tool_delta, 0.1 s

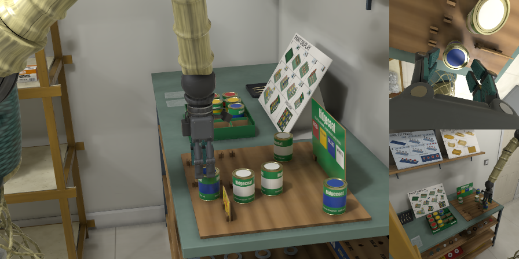R -10 622 1289, 0 100 0, 11 0 -99, 71. Base. Camera 1574, -2 37 93, 100 5 0

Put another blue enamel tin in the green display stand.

R500500517500500500500 B500500500
